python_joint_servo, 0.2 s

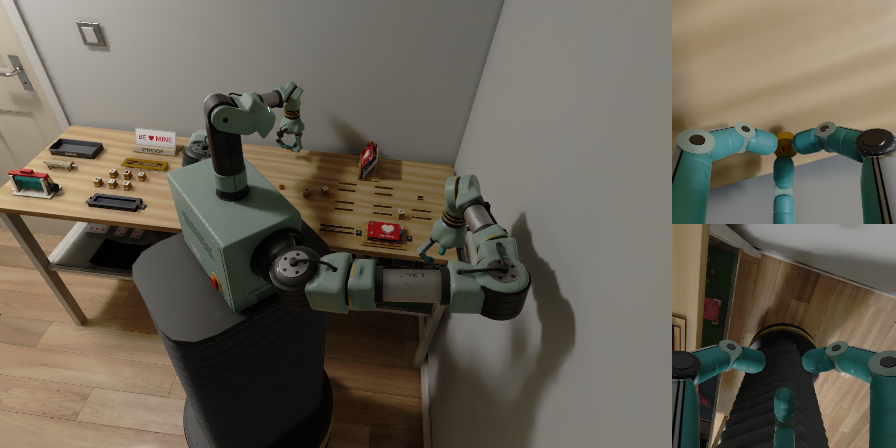R joints 103 50 -101 109 -115 105 -8, 470 -254 166, 0 0 -100, -84 -54 0, 36, tips 0 -26 133, 23 13 133, -22 13 133. L joints 76 58 -79 54 -127 102 110, 532 562 46, 0 0 -100, -83 56 0, 16, tips 0 17 132, 13 -7 132, -13 -8 133. Torso joints 337. Base. Camera -231 -637 990, 47 55 -69, 79 -61 5
right.servo_j([1.804, 0.865, -1.755, 1.898, -2.008, 1.832, -0.131])
right.gripper.move(0.036)
right.move_thumb(0.000, -0.026, 0.133)
right.move_index(0.023, 0.013, 0.133)
right.move_middle(-0.022, 0.013, 0.133)
left.servo_j([1.327, 1.009, -1.381, 0.939, -2.218, 1.781, 1.914])
left.gripper.move(0.016)
left.move_thumb(0.000, 0.017, 0.132)
left.move_index(0.013, -0.007, 0.132)
left.move_middle(-0.013, -0.008, 0.133)
torso.move(0.337)
base.move(0.000, 0.000, 0.000)

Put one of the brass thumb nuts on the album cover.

right.move_middle(-0.021, 0.013, 0.133)
left.servo_j([1.336, 1.024, -1.388, 1.133, -2.240, 1.812, 1.985])
left.gripper.move(0.001)
left.move_thumb(0.000, 0.009, 0.127)
left.move_index(0.004, -0.002, 0.125)
left.move_middle(-0.002, -0.001, 0.125)
